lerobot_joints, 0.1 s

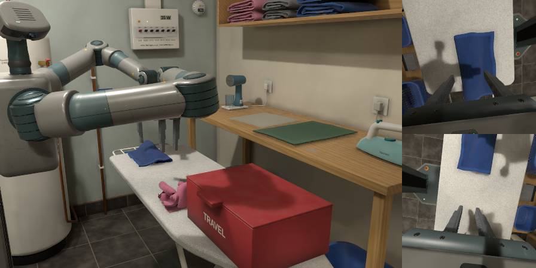R joints 99 36 -89 121 -80 84 -5, 500 -97 992, 0 14 -99, 100 0 0, 39. L joints 116 39 -119 116 -76 68 -20, 537 184 954, 0 -6 -100, -100 0 0, 91. Torso joints 662. Base. Camera 38 -1261 1369, 44 86 -25, 89 -46 -2
{"right_j1.pos": 99.0, "right_j2.pos": 36.0, "right_j3.pos": -89.2, "right_j4.pos": 120.6, "right_j5.pos": -80.3, "right_j6.pos": 83.7, "right_j7.pos": -5.3, "right_grip.pos": 30, "left_j1.pos": 115.9, "left_j2.pos": 39.3, "left_j3.pos": -118.9, "left_j4.pos": 116.4, "left_j5.pos": -75.8, "left_j6.pos": 68.0, "left_j7.pos": -20.5, "left_grip.pos": 71, "t1.pos": 662.5, "forward.pos": 0.0, "left.pos": 0.0, "turn_left.pos": 0.0}

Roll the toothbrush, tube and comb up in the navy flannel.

{"right_j1.pos": 99.0, "right_j2.pos": 36.0, "right_j3.pos": -89.2, "right_j4.pos": 120.6, "right_j5.pos": -80.3, "right_j6.pos": 83.7, "right_j7.pos": -5.3, "right_grip.pos": 30, "left_j1.pos": 115.1, "left_j2.pos": 39.3, "left_j3.pos": -119.3, "left_j4.pos": 117.1, "left_j5.pos": -77.0, "left_j6.pos": 67.2, "left_j7.pos": -19.6, "left_grip.pos": 79, "t1.pos": 662.5, "forward.pos": 0.0, "left.pos": -0.1, "turn_left.pos": 0.0}
